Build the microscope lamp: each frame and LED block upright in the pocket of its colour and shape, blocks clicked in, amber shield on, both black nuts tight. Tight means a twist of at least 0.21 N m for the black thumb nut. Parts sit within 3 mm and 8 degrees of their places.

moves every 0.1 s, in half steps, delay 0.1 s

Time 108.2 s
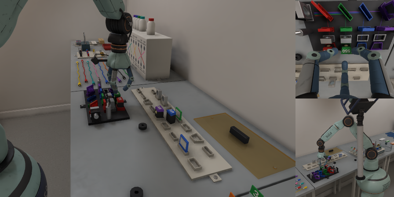C526 R471579436495600499521502598040t500472646i525514647m476514646e448459374

R556482421
R558496417
R560500417
R560500417499500497500
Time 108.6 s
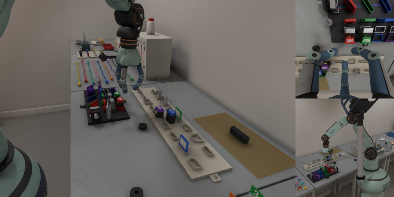C526 R482572421496600499521501598040t500472646i525514647m476514647e450454363

R560500417
R560500417499498497500
R560502417
R559502418499500497500
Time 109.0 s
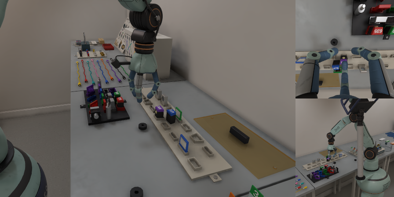C526 R497572401497600500521501598040t500472646i525514647m476514647e453452355

R559500418
R559500418499500497500
R560500417
R560502417
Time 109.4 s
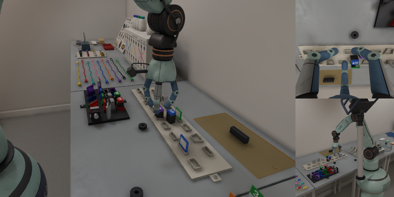C526 R511572383498600500520500598040t500472646i525514647m476514647e457452348

R557506419499500497500
R548522431
R537536447
R521532473
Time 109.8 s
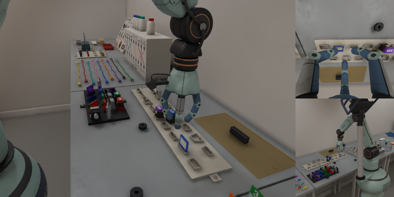C526 R523574366499600501520500598040t500472646i525514647m476514647e464454343

R506518492
R500508500499498497500
hold
R500500500
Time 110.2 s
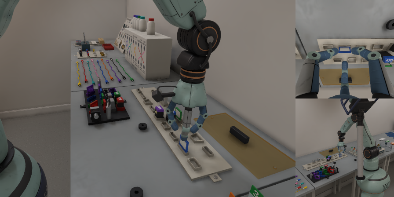C526 R526579363500600500520500598040t500472646i525514647m476514647e467456343

hold
hold
R498520499t500504500i495498500m504498500
R499538497
R499536497t500504500i495497500m504498500
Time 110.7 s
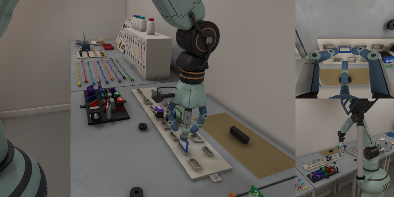C526 R526580363500600500519500598039t500473646i524514647m476514647e468457343

R498524499t500504500i495497500m504497500
R500512500t500504500i496497500m504497500
Rt500504500i495497500m504497500
Rt500504501i495497500m504498500
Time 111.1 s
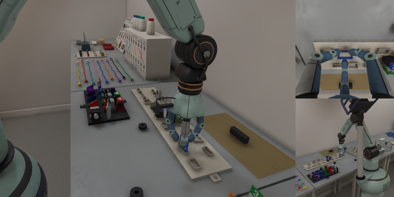C526 R526586362500600500520500598026t500479646i518510647m481510647e471459344

Rt500504501i495497500m505498500
Rt500504500i495497500m505498500
Rt500506500i495497500m505497500
Rt500506500i495497500m505497500
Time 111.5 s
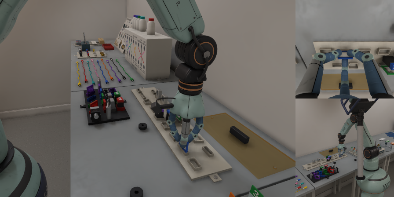C526 R526586362500600500520500598015t500483647i512507647m486508647e471459344

Rt500505500i495497500m505497500
Rt500506499m501500499
Rt500506499i499500499m500500499
Rt500506499
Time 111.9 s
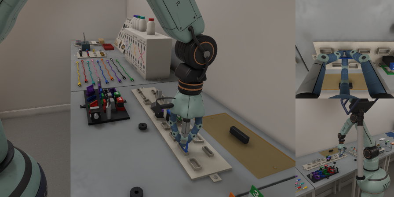C526 R526586362500600500520500598007t500488647i509505648m489506648e471459344

Rt500501499i496498498m504497498
Rt500503498i491495496m509494496
Rt500504497i490494495m511493495
Ri491496496m510495495
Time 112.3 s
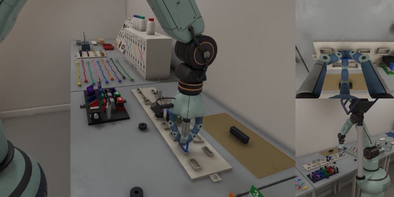C526 R526586362500600500520500598004t500491647i507504647m488507647e471459344

Ri492497496
R500496500i492498496
R500476500
R499452502500502500500
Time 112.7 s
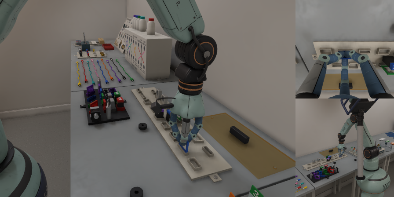C526 R526586362500600500520500598003t500492646i507503647m489506647e471459344

R494428506500504500500
R486416513500508500500
R464432533500514500500
R443460556500518500500
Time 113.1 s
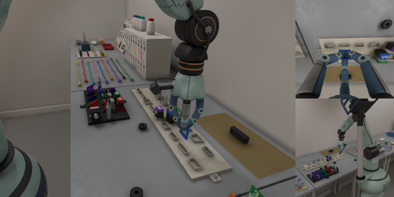C526 R525574363500600500522500598003t500492646i507503647m489506647e462453342

R431480570501518498500
R426494571501518498500
R425500573500518500500
R426502571500518500500
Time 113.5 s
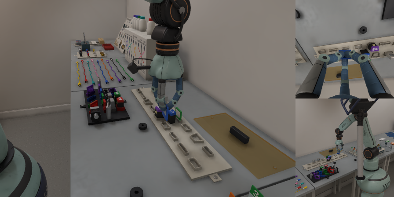C526 R512566375502600500534499594003t500492646i507503647m489506647e452448344

R426500571501518498500
R426500571501518498500
R425500573502518501500
R426500574502520501500
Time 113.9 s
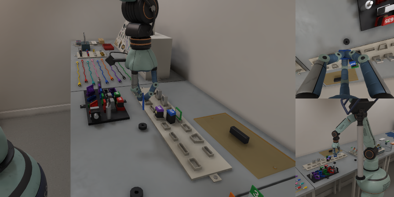C526 R494566392504600499548499588003t500492646i507503647m489506647e445446347

R427500572500520500500
R426500571501518498500
R426500571503518499500
R426500571502518501500
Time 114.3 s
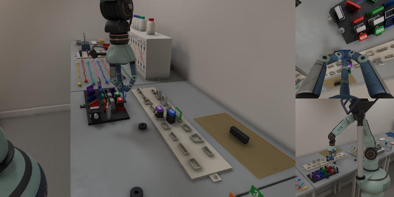C526 R477566408505600499560498580003t500492646i507503647m489506647e441446352

R427500572500518500500
R427502572500518500500i492499496
R427502572500518500500
R427500572501520498500
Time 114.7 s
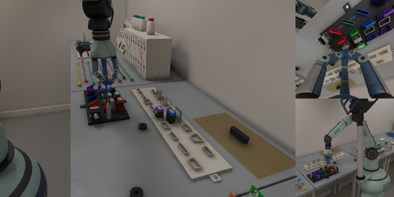C526 R460566423505600498571498571003t500492646i507503647m489506647e438448360

R426504571503520499500
R430514567502518501500
R449538550500514500500
R469556533500512500500
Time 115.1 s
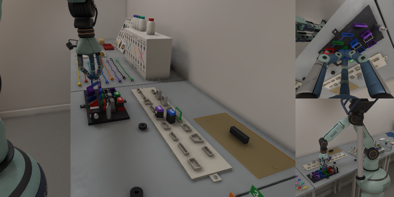C526 R444567438506600497580497560003t500492646i507503647m489506647e433452371

R485546515
R496522503
R501508498
hold
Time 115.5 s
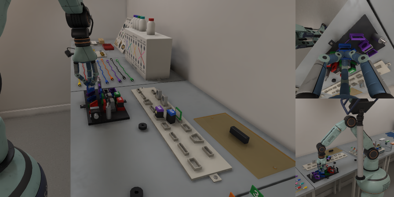C526 R439576442506600496583497556003t500492646i507503647m489506647e432457379

hold
hold
hold
R501514498503502504500i493499497
R501526498506504506500
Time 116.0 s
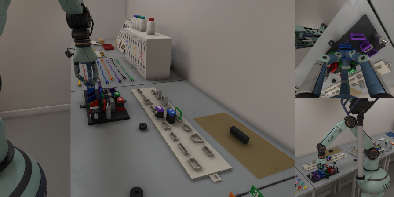C526 R440577442506600497583497556003t500492646i507503647m489506647e432457379

R500528500
R498524499
R500520500
R500518500
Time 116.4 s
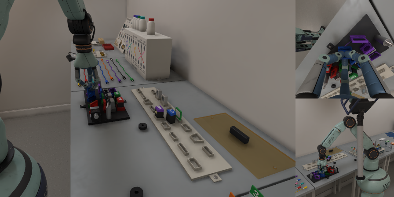C526 R439582442503600499584498554003t500492646i507503647m489506647e433459381

R500516500
R500514500
hold
R500502500
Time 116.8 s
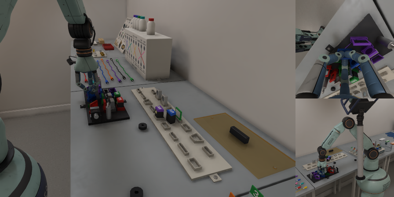C526 R439586442503600499584498554003t500492646i507503647m489506647e433460383

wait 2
R500500500t500502499i496500499m505497498
R500498500t500501500i499500500m501500500
Rt500498500i502501500m498501500
R500498500t500496500i504502500m497502500
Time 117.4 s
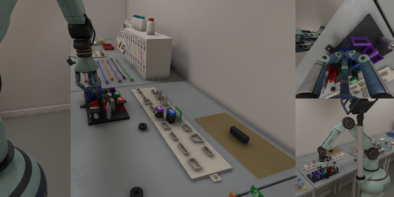C526 R439586442503600499584497554004t500491646i507504647m489507648e433460383

Rt500489500i511507499m492505499
R500494500t500479500i519512499m483510499
R500474500t500483500i516510500m488507499
R506452501499496502500i510506500m493504500
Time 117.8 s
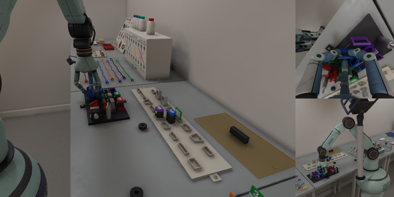C526 R439585442503600499584498554024t500480647i516509646m481511647e433460382

R535440503499486502500
R567444506501478503500
R591464508502474501500
R603488507500472500500
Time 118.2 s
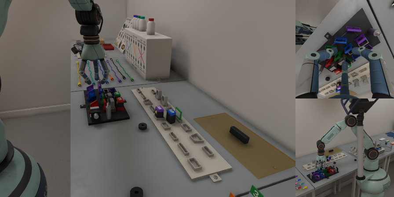C526 R449573443502600500577498564044t500470646i526515646m474515647e436456376

R611500509498472499500
R611502509500472500500
R608500510500472500500
R609500508500472500500
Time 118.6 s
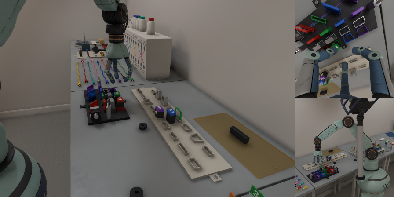C526 R473572446501600500562499579044t500470646i526515646m474515647e445460378

R609502508500474500500
R608502510500474500500
R608502510500472500500
R606506509500472500500
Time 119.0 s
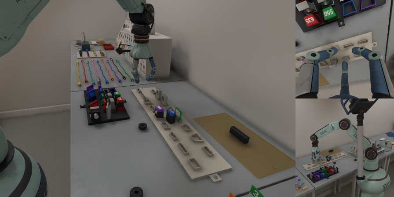C526 R497572448500600500544500590044t500470646i526515646m474515647e456469381

R594520507500474500500
R576534506500478500500
R546532504501486498500
R515522501501492498500
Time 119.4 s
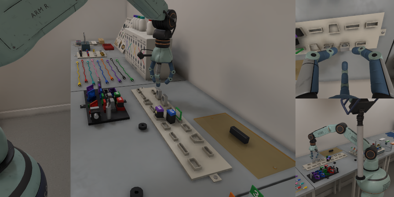C526 R514576450499600500529500596044t500470646i526515646m474515647e467482385

hold
hold
hold
hold
hold
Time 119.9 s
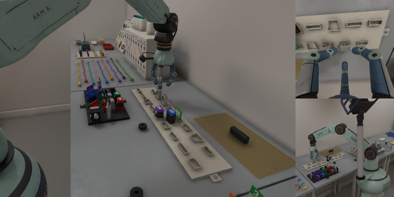C526 R516579450500600500525500597044t500470646i526515646m474515647e468484386

R499518502t500505500i496498500m505497500
R501534503
R502534501t500505500i496498500m505497500
R500524500t500505500i496498500m505497500
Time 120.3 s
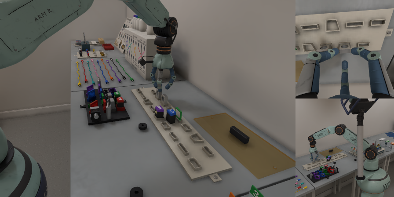C526 R516583451500600500525500597036t500474646i523513646m478513647e468486387

Rt500505500i496498500m505497500
R500504500t500499500i501500500m505497500
R500502500m505497500
Rm505497500
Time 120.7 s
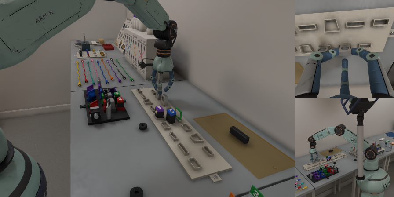C526 R516585451500600500525500597031t500476647i522514647m483510647e469487387

Rm505497500
Rm505497500
Rm505497500
Rm505497499
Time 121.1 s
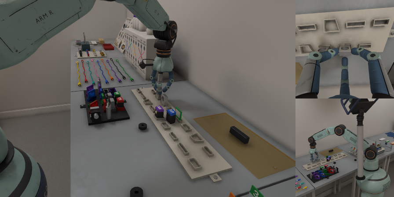C526 R516586451500600500525500597028t500474647i523514647m489507647e469487387

Rm505497499
Rm505497500
Rm504497500
Rt500504499i495497499m503498498
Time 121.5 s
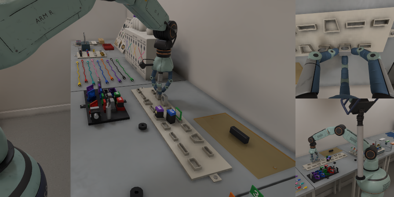C526 R516586451500600500525500597024t500474647i523514647m494504647e469487387

Rt500508498i490494497m507496495
Rt500508497i490494496
hold
Ri493494497
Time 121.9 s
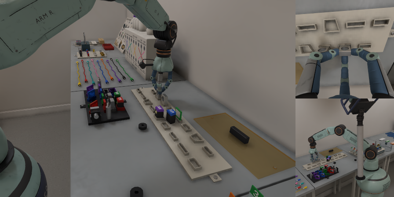C526 R516586451500600500525500597019t500477646i521513646m497502645e469487387

hold
hold
R500478500
R500452500
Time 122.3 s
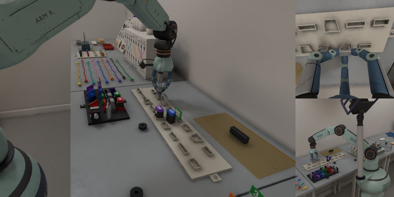C526 R516585451500600500525500597018t500477646i520513646m497502645e469487387

R496426500
R484418500
R453430500499502502500
R424458498
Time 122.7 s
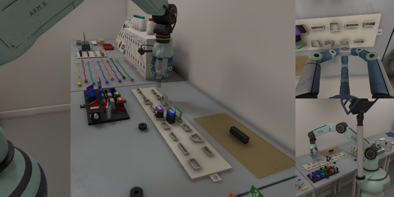C526 R514570451500600501526499597018t500477646i520513646m497502645e466480385

R406478497499500502500
R401492499
R400498496498498504500
R400500496
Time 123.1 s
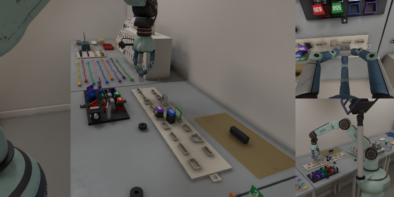C526 R493566450499600500526500597018t500477646i520513646m497502645e456469381

R399500498
R399500498
R403510498498500504500i493493496m504498497
R411522498
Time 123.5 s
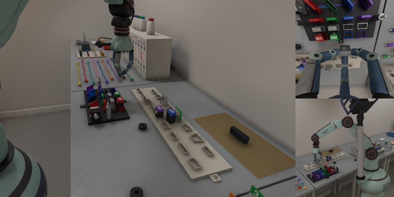C526 R471566448498600499525501597018t500477646i520513646m497502645e447461378

R437544498
R469558499501500503500
R491548500
R500524500
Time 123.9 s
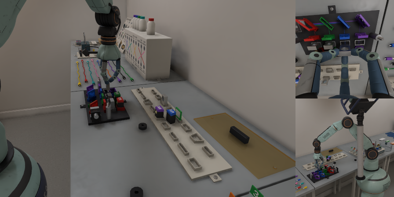C526 R460576448497600499525502597018t500477646i520513646m497502645e442462381

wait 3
R500500500
hold
hold
R497512501499496502500t500507498i493492497m503498499
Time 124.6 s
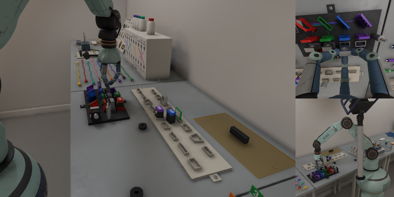C526 R460578448496600499525502597018t500477646i520513646m497502645e443463382

R497522501500494504500
R500524500
R502520501500498500500
R500518500
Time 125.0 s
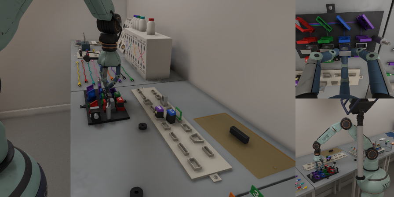C526 R459581448494600499523503597019t500477646i521513646m496502645e444465383

R500516500
R500514500
R500510500
R500506500
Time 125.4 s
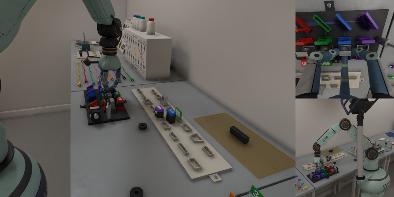C526 R459585448495600498522503597019t500477646i521513646m496502645e444466385

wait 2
R500500500t500504499i496496498m502499499
R500498500t500499500i499500500m501500500
Rt500498500i502501500m498501500
Rt500496500i504502500m496502500
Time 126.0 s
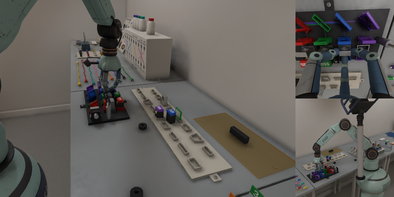C526 R459585448495600499522503597019t500476647i521513646m496502645e445467385

R500498500t500490500i509505500m484509500
R500494500t500490500i509504500m478513501
R500476500500502500500t500496500i504502500
R502458496500510500500t500502500i499499500
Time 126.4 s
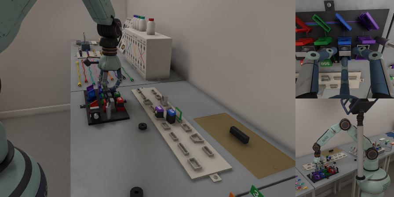C526 R459585448495600498522503597040t500467647i528517647m485509646e444466385

R513448489500534500500i497498500
R525450479500558500500
R539464469500570500500
R550480461498574499500
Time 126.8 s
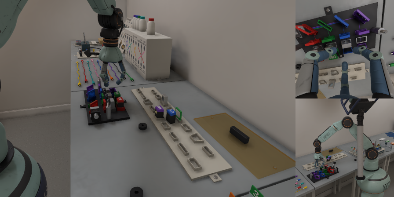C526 R462575446495600500545502589046t500469647i527516647m473515646e444461379

R555492457498574499500
R556498455499574497500
R555500457499572497500
R556500455498574499500
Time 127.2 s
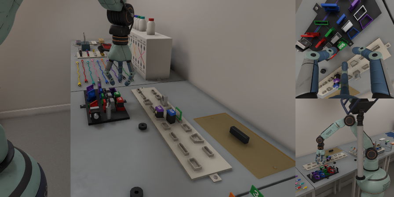C526 R474572437496600502586502552046t500469647i527516647m473516646e447458372

R558500456498574499500
R557500458498574499500
R555500457498572499500
R555500457496572498500
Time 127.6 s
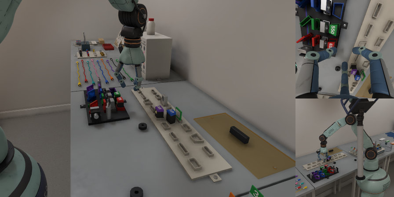C526 R487572428498600503600503498046t500469647i527516647m473516646e452457367

R555500457496572498500
R555500457498574499500
R555500457498574499500
R555500457498574499500
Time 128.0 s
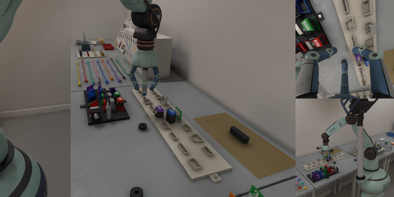C526 R499572418499600502584502445046t500469647i527516647m473516646e456457363

R555502457498574499500
R555502457498572499500
R555504457497572501500
R551510459497572501500
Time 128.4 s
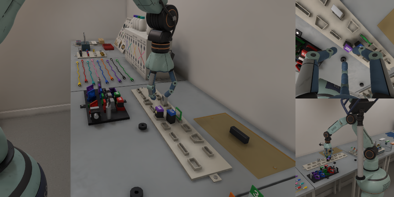C526 R512572409500600501542501409046t500469647i527516647m473516646e460458360

R543524466498568499500
R531532476498558499500
R518526487500538500500
R505514496500518500500
